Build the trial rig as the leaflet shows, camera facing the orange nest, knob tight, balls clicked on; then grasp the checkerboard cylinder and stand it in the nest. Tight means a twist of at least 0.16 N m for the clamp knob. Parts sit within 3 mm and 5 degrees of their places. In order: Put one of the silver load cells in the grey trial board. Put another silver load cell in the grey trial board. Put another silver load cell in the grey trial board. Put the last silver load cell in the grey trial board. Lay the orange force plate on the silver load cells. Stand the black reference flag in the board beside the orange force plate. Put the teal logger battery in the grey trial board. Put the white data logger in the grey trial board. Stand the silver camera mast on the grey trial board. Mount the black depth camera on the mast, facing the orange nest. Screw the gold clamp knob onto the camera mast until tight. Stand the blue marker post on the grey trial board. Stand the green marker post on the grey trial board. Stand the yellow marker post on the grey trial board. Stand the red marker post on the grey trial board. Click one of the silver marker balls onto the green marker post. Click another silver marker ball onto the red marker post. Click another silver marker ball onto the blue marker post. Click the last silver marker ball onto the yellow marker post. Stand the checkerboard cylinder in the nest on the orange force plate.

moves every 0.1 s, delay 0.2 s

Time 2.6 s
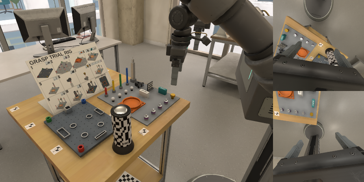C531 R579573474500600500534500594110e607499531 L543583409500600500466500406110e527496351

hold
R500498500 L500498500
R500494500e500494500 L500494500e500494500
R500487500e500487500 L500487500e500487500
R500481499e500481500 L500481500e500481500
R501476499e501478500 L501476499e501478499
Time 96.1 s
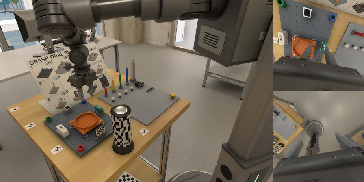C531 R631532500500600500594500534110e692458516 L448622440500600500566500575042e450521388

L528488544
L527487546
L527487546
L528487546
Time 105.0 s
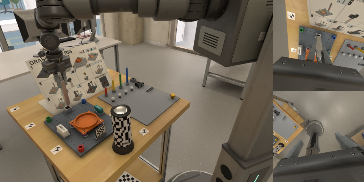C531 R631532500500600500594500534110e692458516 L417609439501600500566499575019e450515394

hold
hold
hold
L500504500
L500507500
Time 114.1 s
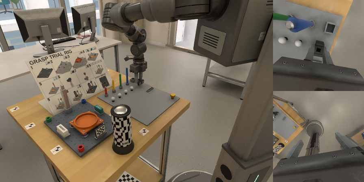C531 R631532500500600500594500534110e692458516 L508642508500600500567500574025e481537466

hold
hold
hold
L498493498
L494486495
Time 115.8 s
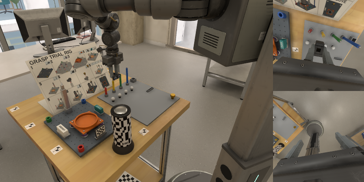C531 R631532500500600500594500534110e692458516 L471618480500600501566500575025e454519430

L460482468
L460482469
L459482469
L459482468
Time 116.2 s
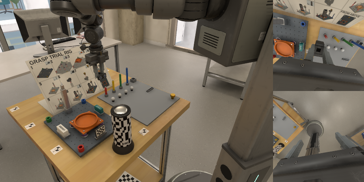C531 R631532500500600500594500534110e692458516 L454610467500600501566499575025e450514412

L460482469
L460482469
L461483469
L463487471
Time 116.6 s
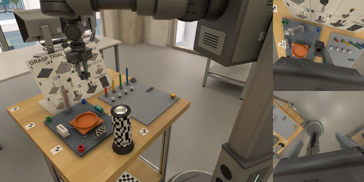C531 R631532500500600500594500534110e692458516 L436603454500600501566499575025e449513399

L469493475
L476499481499499501500
L486505489
L493509495
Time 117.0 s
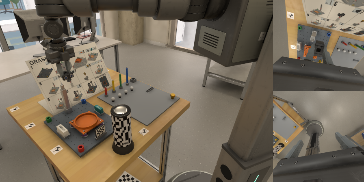C531 R631532500500600500594500534110e692458516 L420597441500600501566499575025e450512391

L498508499
L500505501
hold
hold
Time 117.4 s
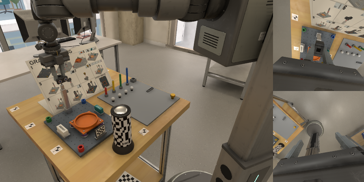C531 R631532500500600500594500534110e692458516 L417600439500600500566500575025e450513392

L500500499
Le501496500
hold
hold
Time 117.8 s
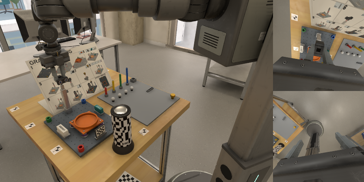C531 R631532500500600500594500534110e692458516 L417601439500600500566500575025e450513392

L501500500
hold
L501504500
L501508500
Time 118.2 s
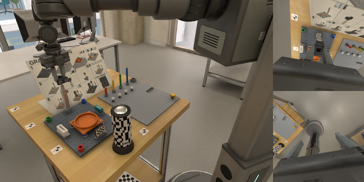C531 R631532500500600500594500534110e692458516 L417601439500600500566500575025e450512392

L500511500
L500510501
L500508500
L500504500
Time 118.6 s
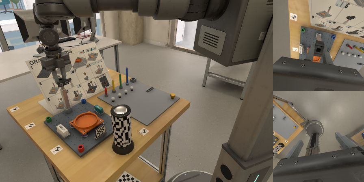C531 R631532500500600500594500534110e692458516 L417605439500600500566500575025e450513393

hold
hold
L501504500
L500509500
L500511500
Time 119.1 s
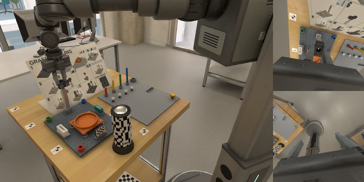C531 R631532500500600500594500534110e692458516 L417606439500600500566500575025e450514393

L500509500
L500506500
L501503500
hold
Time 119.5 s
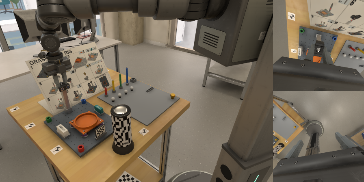C531 R631532500500600500594500534110e692458516 L417611439500600500566500575025e450515395

hold
hold
L500502500500500499515
L500502500500500499513
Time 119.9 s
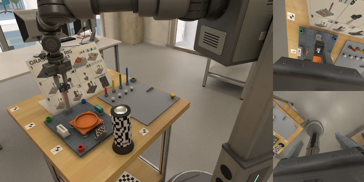C531 R631532500500600500594500534110e692458516 L417611439499600500566500575025e450515394

hold
hold
hold
L500499500
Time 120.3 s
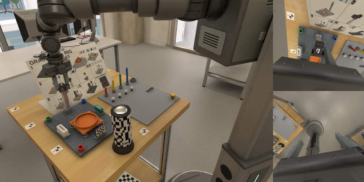C531 R631532500500600500594500534110e692458516 L417612439500600500566500575038e450515395

hold
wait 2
L500492500
L501484500
L504477500500499500500
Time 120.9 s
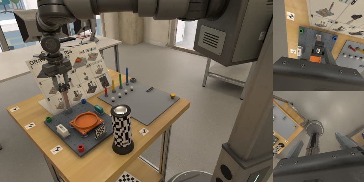C531 R631532500500600500594500534110e692458516 L417611439500600500566500575038e450515395

L510475502500497500500
L522480505500493500500
L533489508500490500500
L543500510500486500500
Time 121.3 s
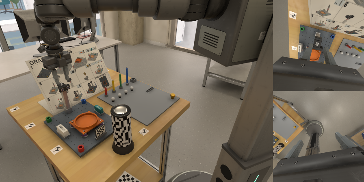C531 R631532500500600500594500534110e692458516 L420602440500600500563500577038e450513392

L550508512500484500511
L552512513500483499500
L552514513500483499500
L552515513500483499500e498498515
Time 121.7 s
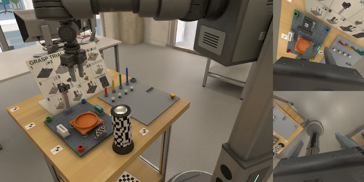C531 R631532500500600500594500534110e692458516 L441603445499600500543500590050e450514388

L552515513500484499500
L552514513500484499500
L552515512500483499500
L551515513500483499500
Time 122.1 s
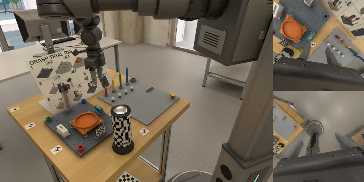C531 R631532500500600500594500534110e692457516 L460608449499600500524500597049e450514394

L552515513500483499500
L552514513500483500500e504507547
L551514513500483500500e507507551
L552514513500483500500
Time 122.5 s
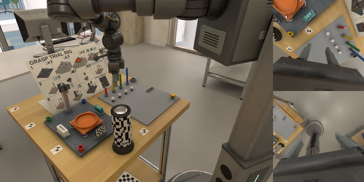C531 R631532500500600500594500534110e692457516 L482615454500600500499500600049e450517409

L551514512500484499500
L552514512500484499500
L551514512500483500500
L551514513500483500500e533518558
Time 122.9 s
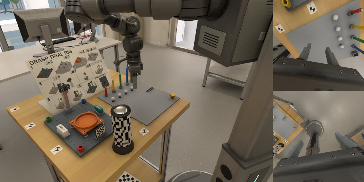C531 R631532500500600500594500534110e692458516 L503621459500600500475500597049e455522432

L551514513500483500500e537518555
L551514513500483500500e542519551
L551514512500484500500e545520546
L551515512500484499500e546521539
